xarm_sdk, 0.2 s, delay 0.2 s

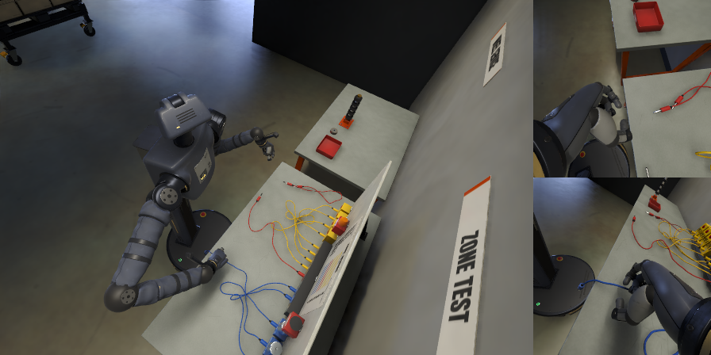R 262 -267 49, -19 7 -98, 34 94 0, 16, tips 17 25 106, 17 69 107, 6 43 74, -10 40 66, -22 39 60. L 364 374 138, 44 -42 -79, -9 -90 43, 14, tips 17 -27 107, 17 -67 108, 6 -44 74, -10 -40 66, -21 -39 59. Base. Camera 482 -579 1311, -8 57 -82, 95 29 11
right.set_servo_cartesian([262.4, -266.8, 49.0, -179.9, -11.8, 160.4])
right.set_gripper_position(141)
right.move_thumb(17.2, 25.0, 106.5)
right.move_index(17.1, 68.5, 107.4)
right.move_middle(6.5, 43.4, 74.0)
right.move_ring(-10.2, 40.3, 65.9)
right.move_little(-21.6, 38.6, 59.7)
left.set_servo_cartesian([364.2, 374.3, 138.1, 151.4, -25.8, 7.7])
left.set_gripper_position(122)
left.move_thumb(17.1, -26.6, 106.8)
left.move_index(17.3, -67.2, 107.6)
left.move_middle(6.2, -43.7, 74.0)
left.move_ring(-9.9, -40.0, 65.9)
left.move_little(-21.0, -39.2, 59.4)
base.move(0.0, 0.0, 0.0)

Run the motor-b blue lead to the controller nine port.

right.set_servo_cartesian([259.5, -264.8, 42.1, -179.9, -11.8, 161.9])
right.set_gripper_position(143)
right.move_thumb(17.2, 24.9, 106.5)
right.move_index(17.1, 69.0, 107.5)
right.move_middle(6.5, 43.7, 73.4)
right.move_ring(-10.2, 40.3, 65.8)
right.move_little(-21.3, 38.6, 59.7)
left.set_servo_cartesian([364.1, 374.3, 138.1, 151.4, -25.8, 7.7])
left.move_thumb(17.0, -26.3, 106.1)
left.move_index(17.3, -66.8, 108.2)
left.move_middle(6.2, -43.8, 74.2)
left.move_ring(-10.0, -40.5, 65.8)
left.move_little(-21.4, -39.1, 58.8)
base.move(0.1, 0.0, 0.0)
